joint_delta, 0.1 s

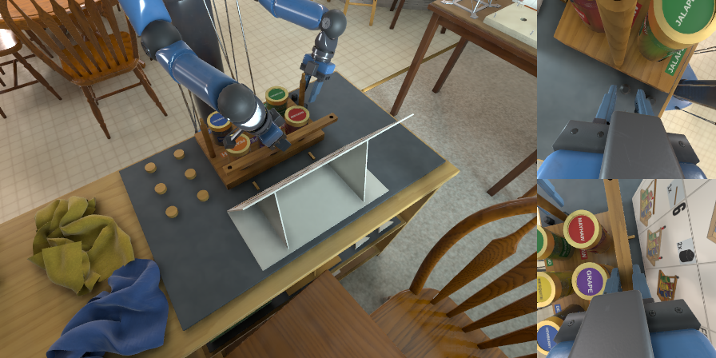R joints -8 21 78 30 -95 -77, 555 -36 134, -2 50 -87, 100 -1 -2, 23. L joints 12 -11 106 25 -93 -84, 382 181 62, 10 -41 -91, -96 -27 1, 35. Torso joints 777. Base. Camera 974 -313 723, -48 26 -84, 53 85 -4

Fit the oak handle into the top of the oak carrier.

R497460624510430540477 L500499501500500500500 B500500500
